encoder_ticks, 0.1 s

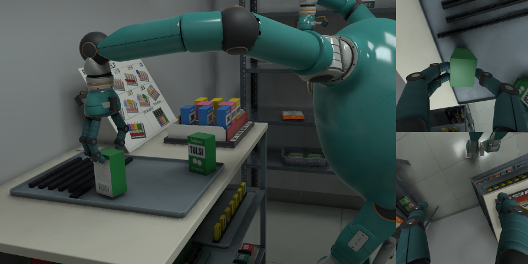R joints 113 83 -52 131 125 -103 -9, 310 -206 247, 0 -1 -100, 0 100 -1, 126, tips 0 -75 146, 12 74 147, -12 74 147. L joints 90 110 -89 65 -67 83 -112, 359 700 110, 0 0 -100, 7 -100 0, 43, tips 0 32 146, 12 -28 147, -12 -29 146. Torso joints 439. Base. Camera -387 1252 400, 63 -73 -27, -77 -64 -4
3331,2993,1453,3539,3472,875,1943,126,0,-75,146,12,74,147,-12,74,147,3073,3302,1039,2793,1285,2989,773,43,0,32,146,12,-28,147,-12,-29,146,439,0,0,2048

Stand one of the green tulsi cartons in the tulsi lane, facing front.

3330,2994,1454,3540,3472,875,1942,126,0,-75,146,12,74,147,-12,74,147,3108,3306,1095,2776,1242,3075,780,26,0,21,143,12,-21,145,-12,-23,145,439,0,0,2048
